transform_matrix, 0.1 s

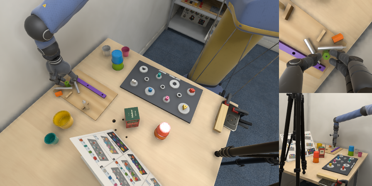R 544 -1030 54, 1 -6 -100, 18 -98 6, 22, tips 0 -23 176, 15 22 178, -15 22 178. Base. Camera 930 -578 783, -49 -4 -87, -20 98 7
matrix: 0.983 0.185 0.013 0.544 0.185 -0.981 -0.063 -1.030 0.001 0.064 -0.998 0.054; gripper: 0.022; thumb: 0.000 -0.023 0.176; index: 0.015 0.022 0.178; middle: -0.015 0.022 0.178
base: 0.000 0.000 0.000

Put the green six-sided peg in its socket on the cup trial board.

matrix: 0.983 0.185 0.014 0.543 0.186 -0.980 -0.064 -1.030 0.002 0.066 -0.998 0.048; gripper: 0.018; thumb: 0.000 -0.019 0.175; index: 0.015 0.019 0.177; middle: -0.015 0.019 0.177
